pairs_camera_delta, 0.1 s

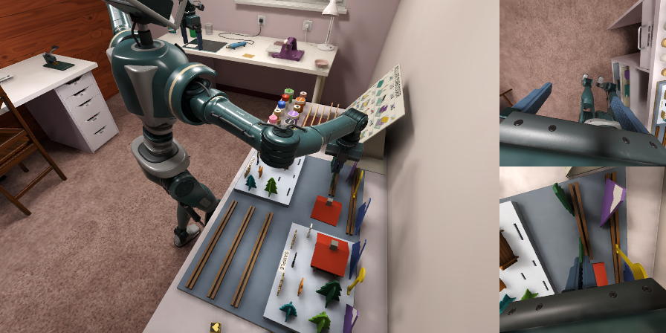R 314 9 878, 0 71 71, 93 25 -25, 3. L -265 -571 1131, 0 71 71, 69 52 -51, 110. Base. Camera 1601, 0 -71 -71

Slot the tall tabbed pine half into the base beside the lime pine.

R: position x=-40 y=-10 z=-3 rotation rx=+0.0 ry=+0.0 rz=+0.1 grip=-3 | L: position x=+0 y=+0 z=+0 | base forward=+0 left=+0 turn_left=+0.0
